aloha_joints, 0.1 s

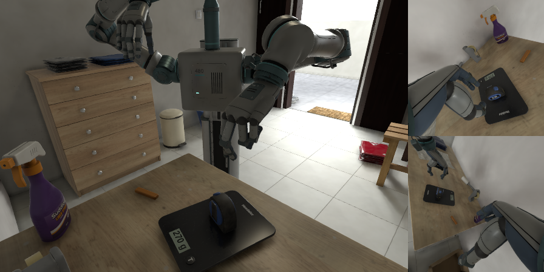R joints 155 52 75 113 76 106 -159, 416 -120 355, 0 0 -100, 100 9 0, 93, tips 15 -10 122, 21 103 119, 4 105 123, -13 105 119, -28 101 98. L joints 120 47 70 80 -46 -71 11, 638 180 193, -1 1 -100, -79 62 1, 39, tips 16 -22 121, 23 -77 123, 6 -76 122, -9 -31 76, -18 -32 69. Torso joints 688. Camera 1074 223 429, -87 -24 -43, -24 97 -4
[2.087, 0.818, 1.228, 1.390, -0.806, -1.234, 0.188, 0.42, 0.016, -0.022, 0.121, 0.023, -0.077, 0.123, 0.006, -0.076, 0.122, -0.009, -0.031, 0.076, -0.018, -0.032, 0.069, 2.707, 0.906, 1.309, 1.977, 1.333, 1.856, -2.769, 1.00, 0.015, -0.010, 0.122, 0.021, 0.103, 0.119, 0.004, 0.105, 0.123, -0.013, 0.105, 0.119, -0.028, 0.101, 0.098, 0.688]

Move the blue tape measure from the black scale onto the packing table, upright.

[1.976, 0.728, 1.264, 1.273, -0.748, -1.199, -0.006, 0.60, 0.015, -0.012, 0.122, 0.023, -0.083, 0.123, 0.006, -0.083, 0.123, -0.009, -0.032, 0.078, -0.018, -0.033, 0.070, 2.707, 0.907, 1.309, 1.977, 1.334, 1.856, -2.769, 1.00, 0.015, -0.010, 0.122, 0.021, 0.103, 0.119, 0.004, 0.105, 0.123, -0.013, 0.105, 0.119, -0.028, 0.101, 0.098, 0.688]
